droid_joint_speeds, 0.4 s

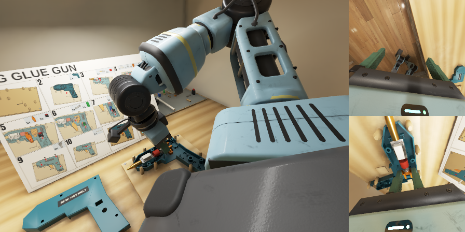R joints 19 126 17 137 109 -83 -5, 340 -375 44, -18 -30 -94, 85 -53 0, 25. L joints 150 53 -83 112 -68 107 -92, 456 252 166, 0 0 -100, 41 -91 0, 110. Torso joints 231. Base. Head -70 34. Camera 197 -84 369, 28 -78 -55, -94 -34 0

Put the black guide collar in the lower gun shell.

[0.26, -0.06, -0.02, -0.10, 0.18, -0.21, -0.11, 0.77, 0.00, 0.00, 0.00, 0.00, 0.00, 0.00, 0.00, 0.00, 0.000, 0.000, 0.000, 0.000, 0.00, 0.00]
